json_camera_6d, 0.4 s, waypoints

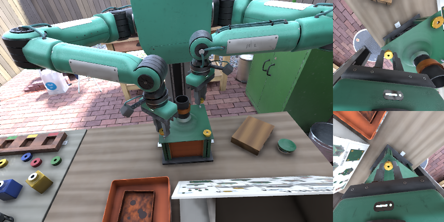R -12 63 540, 12 75 65, -74 -37 56, 25. L 131 -46 638, 13 74 66, -68 55 -49, 24. Base. Camera 1392, -12 -75 -65
{"right": {"position": [-0.012, 0.063, 0.540], "rotation": [-0.665, 0.551, -0.505, -0.737, -0.373, 0.564], "gripper": 0.025}, "left": {"position": [0.131, -0.046, 0.638], "rotation": [0.725, 0.384, -0.571, -0.677, 0.550, -0.489], "gripper": 0.024}, "base": [0.000, 0.000, 0.000]}

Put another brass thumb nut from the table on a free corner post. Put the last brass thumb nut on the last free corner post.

{"right": {"position": [-0.009, 0.081, 0.556], "rotation": [-0.665, 0.551, -0.505, -0.737, -0.372, 0.565], "gripper": 0.000}, "left": {"position": [0.134, -0.028, 0.654], "rotation": [0.725, 0.384, -0.572, -0.677, 0.550, -0.489], "gripper": 0.000}, "base": [0.001, -0.001, 0.000]}
